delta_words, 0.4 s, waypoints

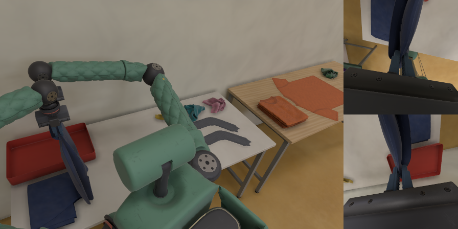R -474 701 785, 0 100 0, -88 0 -48, 8. L -407 701 660, 0 100 1, 88 0 48, 8. Base. Camera 1990, 6 65 76, 100 -9 0

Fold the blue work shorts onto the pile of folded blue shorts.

R right 0 tipaway 0 close 2 L right 0 tipaway 0 close 3 B500500500
